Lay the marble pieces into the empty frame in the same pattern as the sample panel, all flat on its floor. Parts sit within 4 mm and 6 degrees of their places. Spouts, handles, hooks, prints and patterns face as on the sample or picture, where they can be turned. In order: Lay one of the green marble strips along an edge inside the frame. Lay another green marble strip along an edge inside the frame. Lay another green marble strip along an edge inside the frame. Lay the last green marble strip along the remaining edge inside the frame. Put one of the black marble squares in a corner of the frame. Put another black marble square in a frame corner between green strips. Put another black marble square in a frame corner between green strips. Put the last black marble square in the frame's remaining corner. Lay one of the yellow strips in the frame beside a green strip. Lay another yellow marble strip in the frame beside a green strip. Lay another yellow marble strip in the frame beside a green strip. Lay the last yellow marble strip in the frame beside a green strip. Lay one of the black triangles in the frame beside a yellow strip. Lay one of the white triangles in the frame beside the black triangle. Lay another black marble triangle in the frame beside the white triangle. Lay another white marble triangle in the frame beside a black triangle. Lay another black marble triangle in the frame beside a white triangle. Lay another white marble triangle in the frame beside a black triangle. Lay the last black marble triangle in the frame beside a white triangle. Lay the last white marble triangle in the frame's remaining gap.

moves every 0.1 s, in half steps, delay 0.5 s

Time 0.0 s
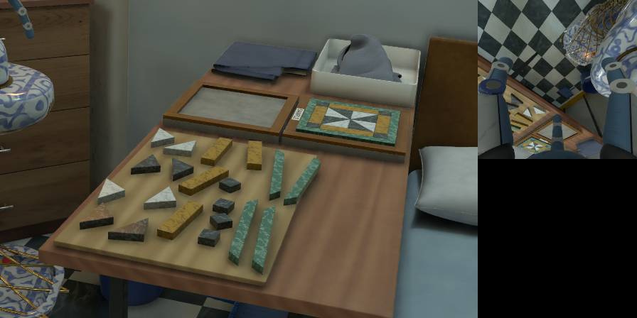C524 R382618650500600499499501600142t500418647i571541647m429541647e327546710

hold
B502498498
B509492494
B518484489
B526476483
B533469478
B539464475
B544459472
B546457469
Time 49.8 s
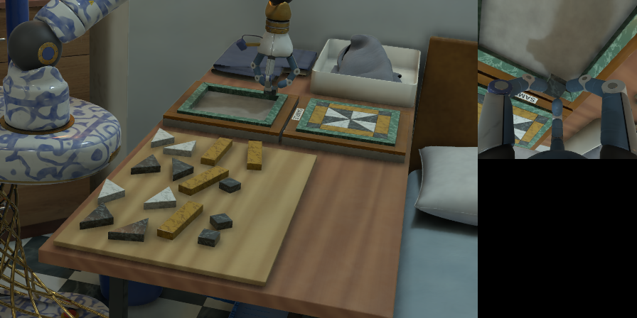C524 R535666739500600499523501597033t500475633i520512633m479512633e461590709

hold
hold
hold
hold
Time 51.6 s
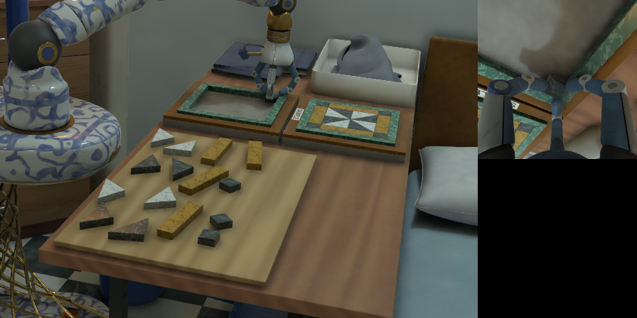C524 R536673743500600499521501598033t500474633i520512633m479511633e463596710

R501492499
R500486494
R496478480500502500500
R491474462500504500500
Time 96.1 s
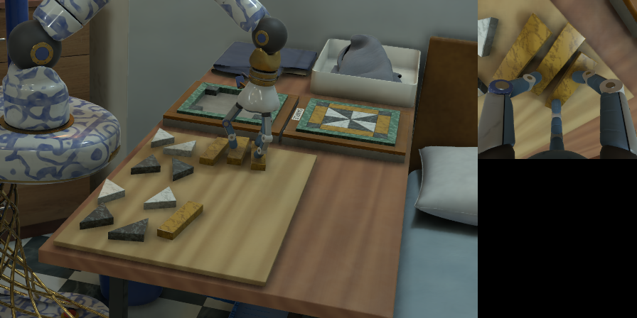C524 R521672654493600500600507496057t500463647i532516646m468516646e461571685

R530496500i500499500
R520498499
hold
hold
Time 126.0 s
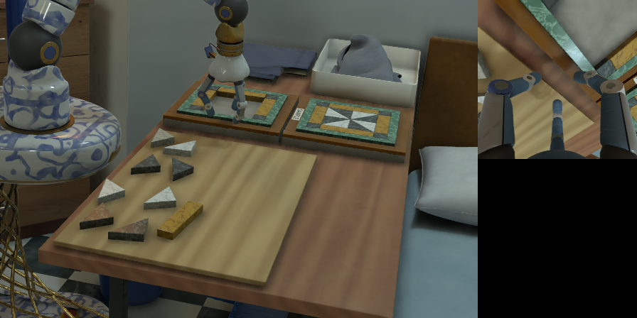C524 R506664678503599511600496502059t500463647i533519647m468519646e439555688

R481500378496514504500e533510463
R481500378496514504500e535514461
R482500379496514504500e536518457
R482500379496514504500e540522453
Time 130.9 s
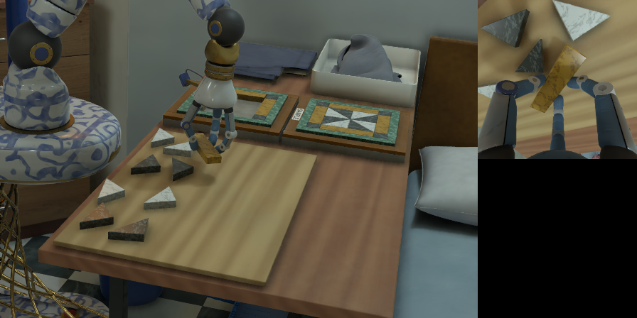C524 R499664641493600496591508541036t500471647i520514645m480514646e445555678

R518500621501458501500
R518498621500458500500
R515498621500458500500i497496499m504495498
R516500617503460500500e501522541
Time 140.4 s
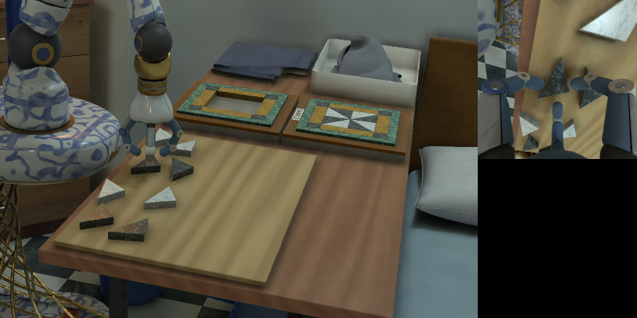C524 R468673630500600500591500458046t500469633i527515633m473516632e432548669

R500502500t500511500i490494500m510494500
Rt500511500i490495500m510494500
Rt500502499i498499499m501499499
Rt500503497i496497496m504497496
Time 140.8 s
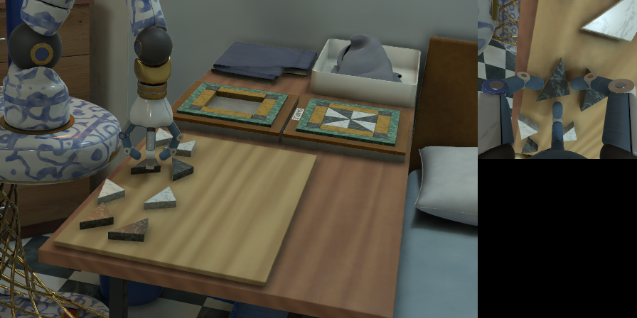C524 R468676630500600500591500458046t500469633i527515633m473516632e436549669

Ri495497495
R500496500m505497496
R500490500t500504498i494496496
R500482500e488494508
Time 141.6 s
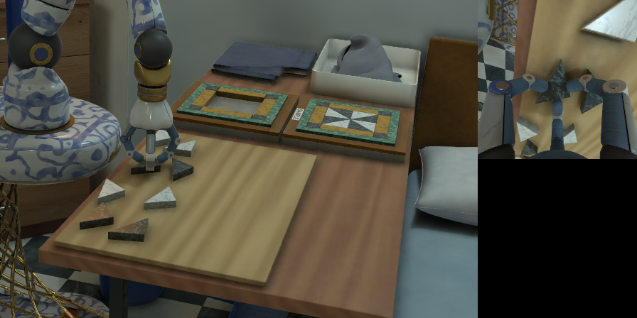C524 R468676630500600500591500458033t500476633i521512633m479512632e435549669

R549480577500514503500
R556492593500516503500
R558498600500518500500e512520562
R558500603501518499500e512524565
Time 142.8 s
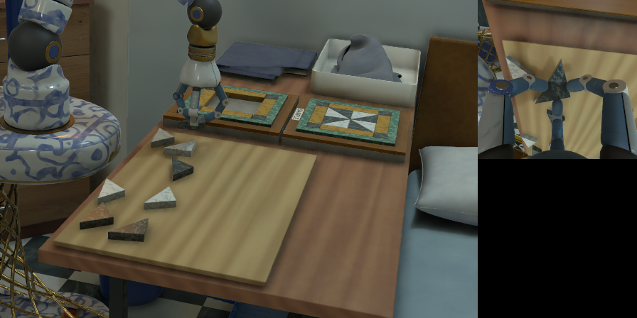C524 R494665673500600499577500436033t500476633i521512633m479512632e431556697

R558500603501518499500e526554540
R556502599501516499500e530554535
R554502592501516499500e534554528
R544506574504514498500e529546518
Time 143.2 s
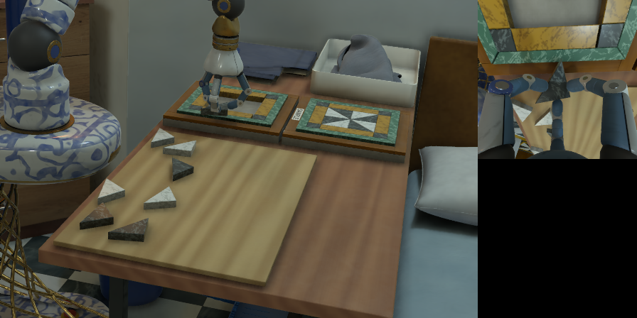C524 R504665693500600499569500427033t500476633i521512633m479512632e434563706

R530510551504508498500
R518512527501504499500
R509516511501502499500
R503514503
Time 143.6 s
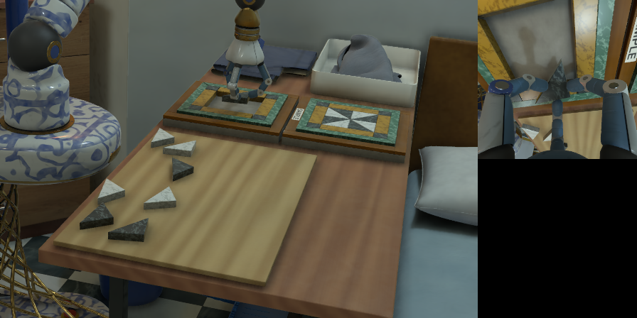C524 R518665718500600498557499418033t500476633i521512633m479512632e442578717

R501510499
hold
hold
hold
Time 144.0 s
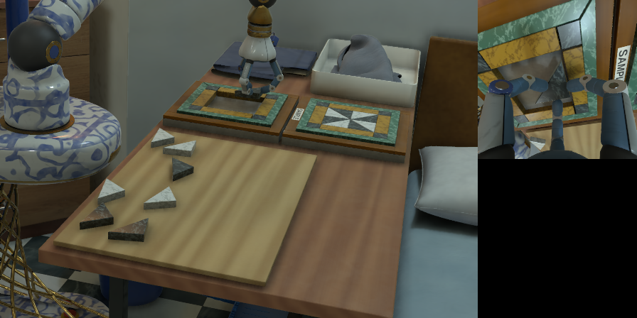C524 R524667728500600499553499415033t500476633i521512633m479512632e445584719

hold
hold
R499502499504500501500
R496504499508500500500
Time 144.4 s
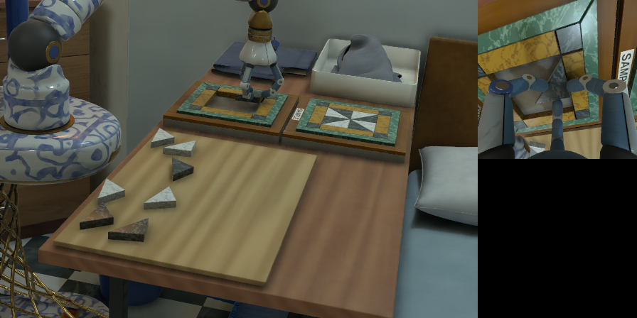C524 R524669728500600500552500415033t500476633i521512633m479512632e446584719

R496510499
R497516500
R503516500
R506510503t500503498i496497497m504498498
R504506501t500501499i499499499m501499499
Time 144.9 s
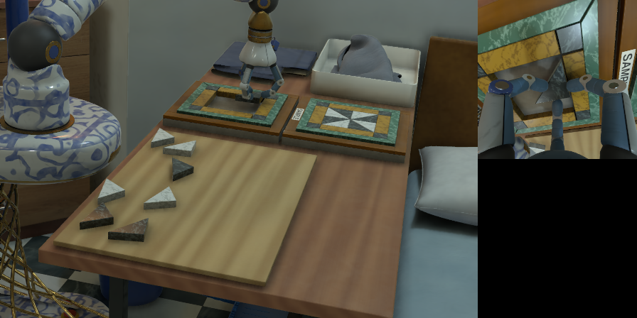C524 R524670728500600503552502415033t500476633i521512633m479512632e446583719

Rt500499500i501500500m499500500
R500500500t500498500i501501500m499501500
Rt500497500i502501500m498501500
Rt500494500i506504500m495503500
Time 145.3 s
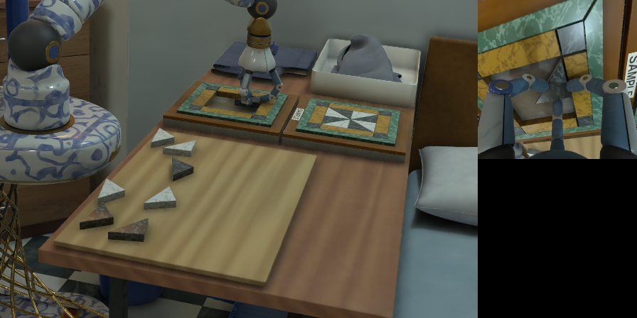C524 R524673729500600504552503415033t500476633i521512632m479512632e446584719

Ri505503500
Rm496502500
R500498500
R500492500
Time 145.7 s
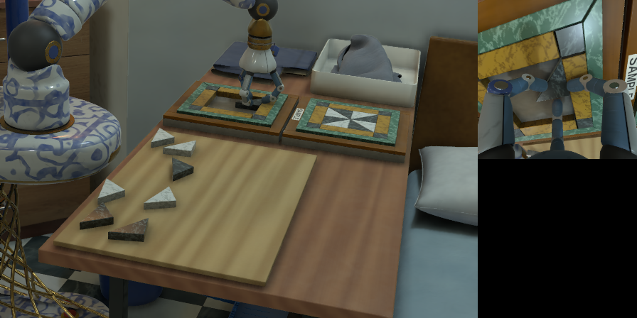C524 R524673729501600504552503415036t500474633i522513632m478513632e447585719

R498484496
R489478482500504500500
R480476463500508500500
R467480438500514500500
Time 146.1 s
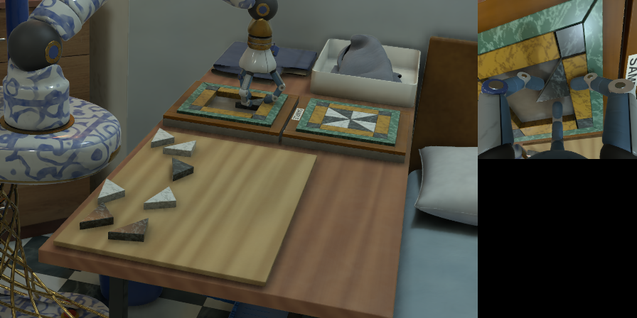C524 R524673729501600504552503415046t500469632i527515632m473515632e447585719

R455488416499520501500e467458486
R445494402499524501500e465458485
R442498394499526501500e469456478
R440500387497528503500e474458472
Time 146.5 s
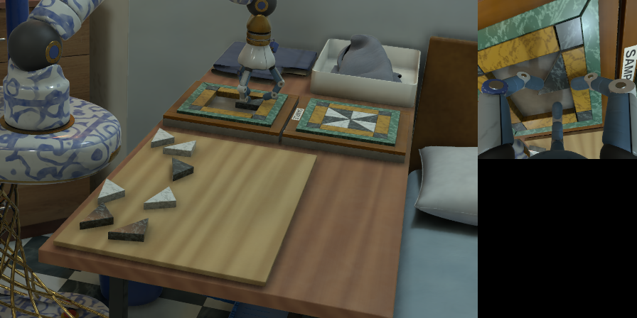C524 R522669725501600504550503413046t500469632i527516633m473515632e444580717

R437500387496528502500e479462470
R437500387496528502500e481464470
R439500388499528501500e488470468
R442500388499526501500
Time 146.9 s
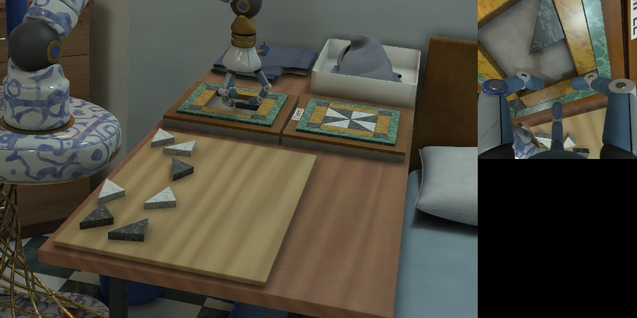C524 R511667704501600504534503406046t500469632i527516633m473515632e437570713

R442500388496526502500
R440500390496528502500
R439500388497528503500
R440498387497528503500e516486461
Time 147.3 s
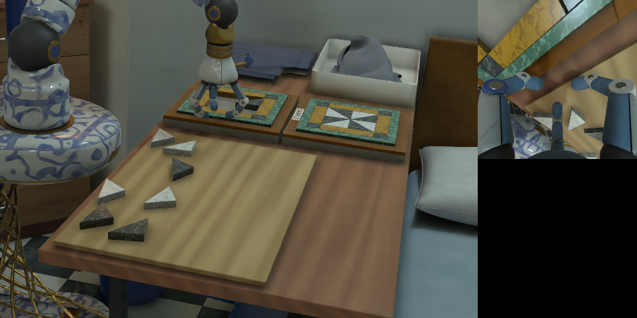C524 R497668680502600503514503401046t500469632i527516633m473515632e433562705

R442498388499528501500e521492462
R442500388499526501500
R440500387496526502500
R442498385496528502500
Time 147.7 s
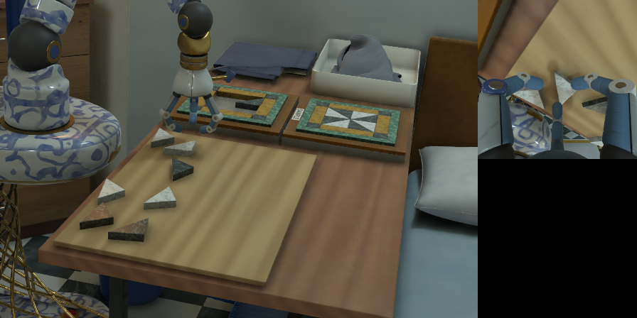C524 R484668655502600502493502400046t500469632i527516633m473515632e433556695

R442500388497528503500
R442504388497528503500
R445510394497526503500e549516428
R454516410497522500500e546520434
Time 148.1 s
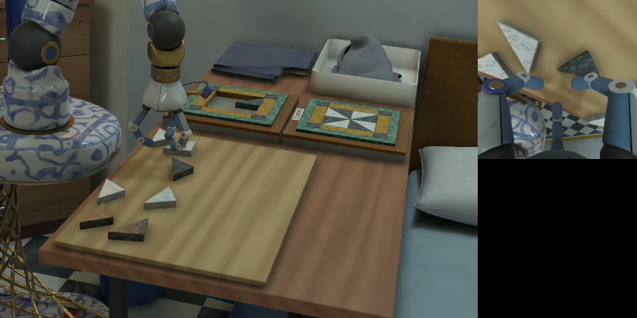C524 R471668631501600501473502404046t500469632i527516633m473515632e438554685

R465520431497516500500
R478518456499510501500
R490512478
R497506494
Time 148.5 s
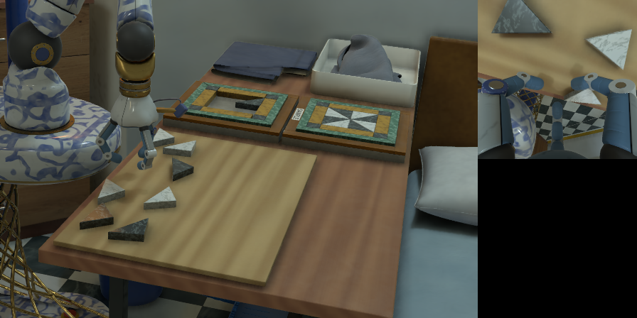C524 R458669607500600501454501411046t500469632i527516633m473515632e447555669

R500502500
hold
hold
hold
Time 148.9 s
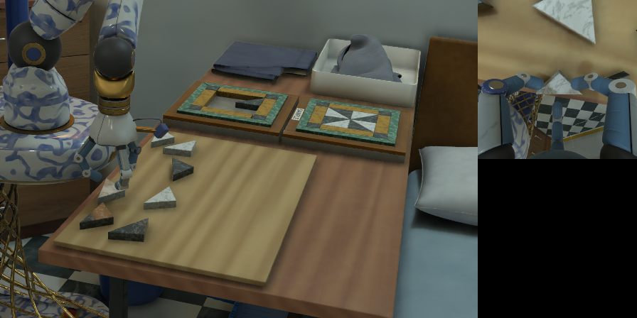C524 R453673597500600501447501415046t500469632i527516633m473515632e453558660

R497506500
R497514500
R499516499
R500512500t500502500i498499500m502499500
R500506500t500507500i493496500m507496500
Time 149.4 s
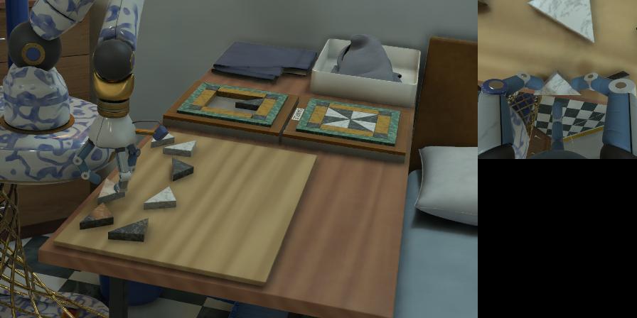C524 R453673597500600500447500415046t500469632i527516633m473515632e453558660

Rt500510500i490494500m510494500
R500500500t500511500i490494500m510494500
Rt500501499i498499499m501499499
Rt500503497i496498496m503498496
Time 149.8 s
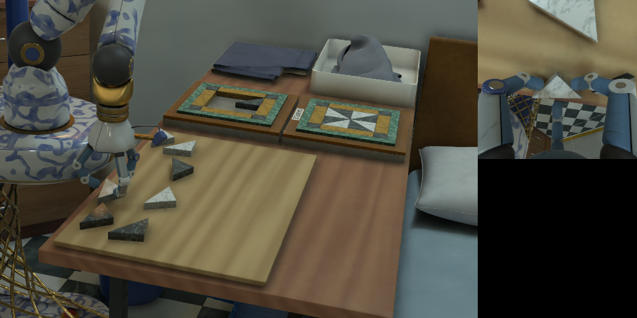C524 R452676597500600500447500415046t500469632i527515633m473515632e454559658

Rt500504496i495497494m505497495
R500496500i495497496
R500490500t500505498i494496497m507496497
R503480500
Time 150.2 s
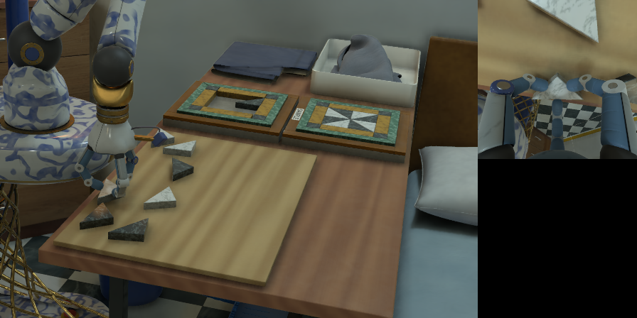C524 R453676597500600500447500415032t500476634i521512634m479512634e454559658

R507472501
R529460513500492500500
R554454530500482500500
R572466557500470500500
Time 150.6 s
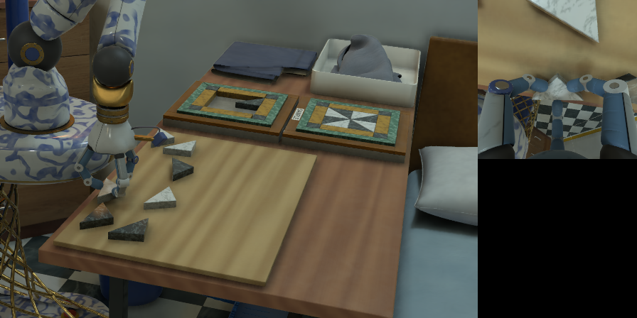C524 R453675597500600500447500415033t500476632i521512632m479512632e454559658

R579482582500460500500e476494565
R572492600500452500500e468492565
R561496614500448500500e458488559
R550498621501446499500e452486551
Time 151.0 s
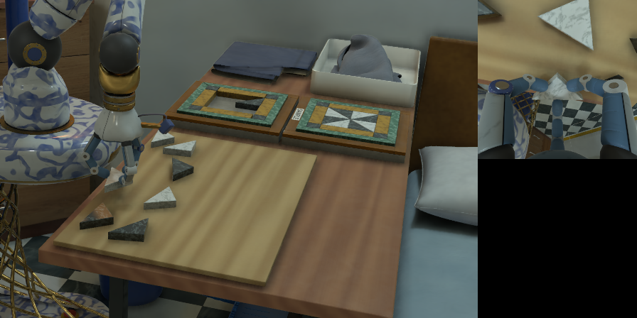C524 R459667600500600500453500412033t500476633i521512633m479512632e450556665

R546500622501446499500
R545500621503448500500
R545500621503448500500
R546500622501446499500
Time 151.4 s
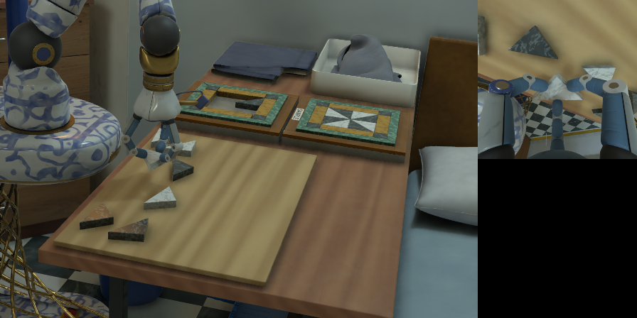C524 R475665621500600499485499401033t500476633i521512633m479512632e443554679

R546500622501446499500e483508536
R546500622503446500500
R547500624503446500500
R546498622501446499500
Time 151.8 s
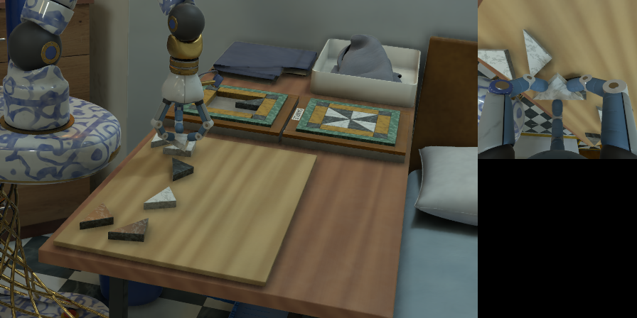C524 R485665648500600499525500403033t500476633i521512633m479512632e434553688

R546498622501446499500
R546500622503446500500e516530539
R547500621503448500500e520536540
R549500622503448500500e525538536
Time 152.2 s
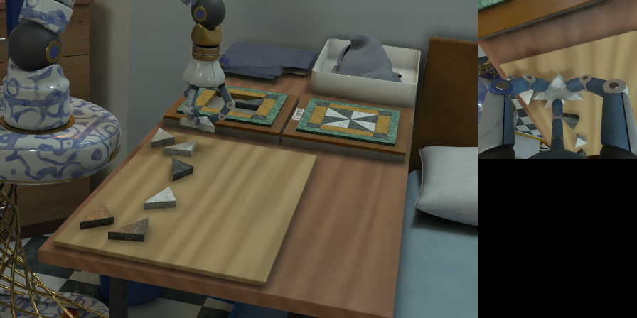C524 R495665675500600499562500422033t500476633i521512633m479512632e432556696

R547500621503446500500e529542534
R546500617503448500500i493497496
R544502610503452500500
R536504586503462500500
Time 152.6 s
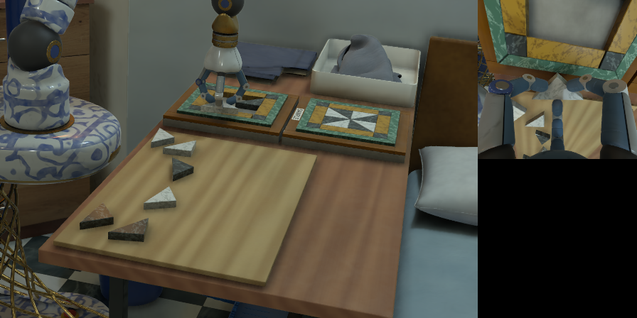C524 R505665703500600499588500453033t500476633i521512633m479512632e434562705

R527508559501472499500
R514512532503484497500
R508516512
R503512503
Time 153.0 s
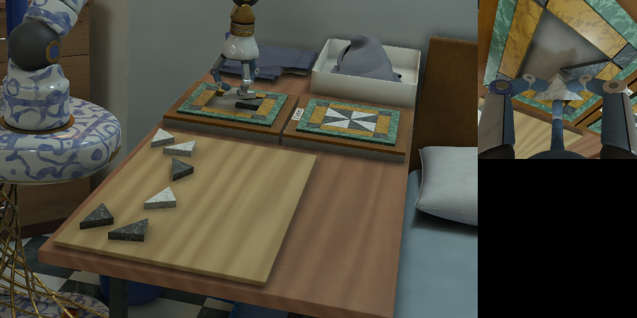C524 R515665728499600499599501490033t500476633i521512633m479512632e441572712

R501508499
R500504497
hold
hold
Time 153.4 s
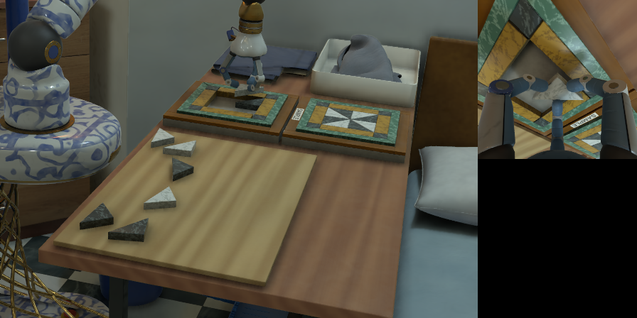C524 R518668737500600500600500503033t500476633i521512633m479512633e445577715

hold
hold
R500500500499500501500
R499504501497500503500
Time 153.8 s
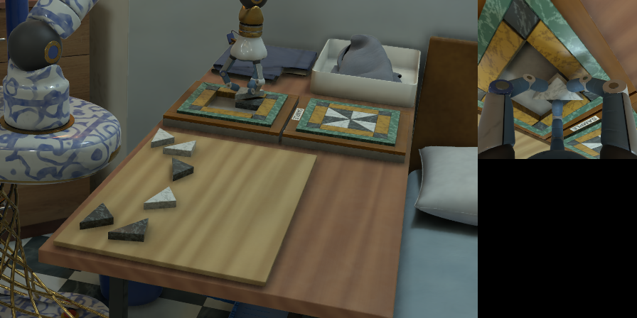C524 R518669737500600500600500503033t500476633i521512633m479512633e445578715

R499512501
R500516500
R503514500
R504510501t500504498i495498498m505497498
R504506501t500501499i498499499m502499499
Rt500499500i501500500m499500500
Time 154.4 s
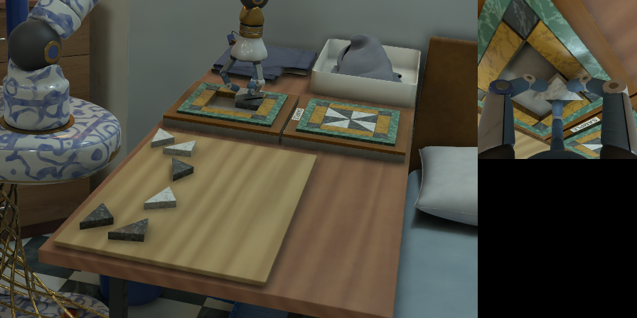C524 R518670737499600499600501503033t500476633i521512633m479512633e445579715

R500500500t500498500i501501500m499501500
Rt500497500i502501500m498501500
Rt500493500i506503500m494503500
Rm495503500
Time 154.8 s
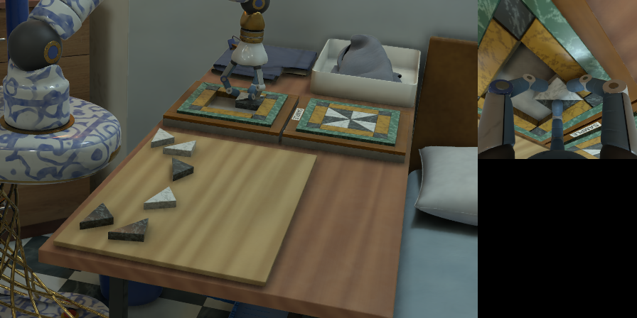C524 R519673737499600499600501503033t500476633i521512633m479512633e447581716

Rt500496500
hold
R501492499i501501500
R498484496
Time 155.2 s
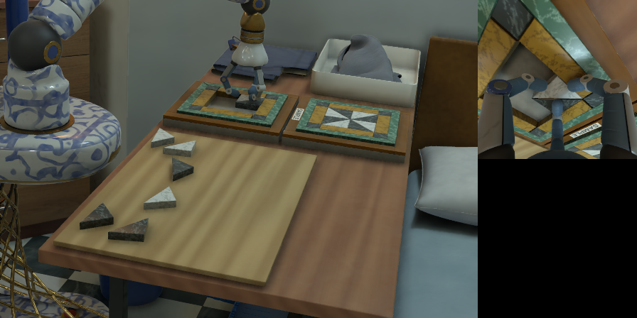C524 R519673738499600499600501503038t500472633i523513633m477513633e447581716

R493478481
R487476464e482474490
R480482439500498500500
R473488416
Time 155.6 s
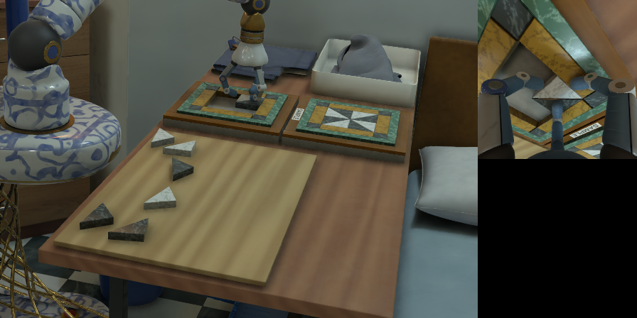C524 R519673737499600499600501503047t500468633i527515633m473516633e447581716

R468494398
R465498390499498501500
R464500387e482456457
R464498387500498500500e485460457
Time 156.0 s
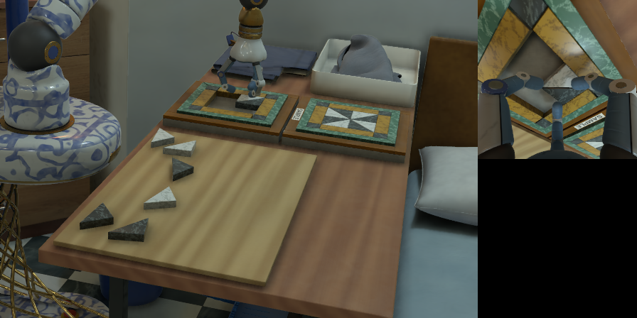C524 R516668730500600499600500504047t500468633i527516633m473516633e443574713

R464498387500498500500
R464500387
R464500387499498501500
R464500387
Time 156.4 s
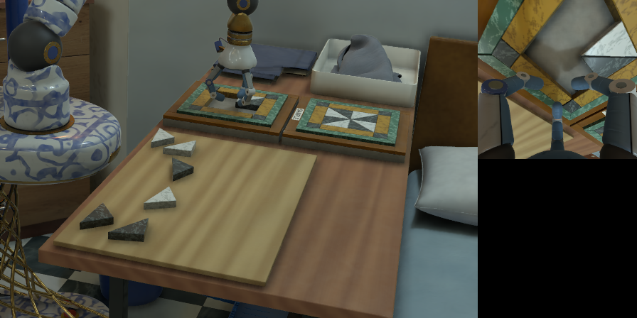C524 R510668709500600499600500505047t500468633i527516633m473516633e440566705

R466500386e495480455
R464498387499498499500e496484456
R466498388
R466500388499498501500
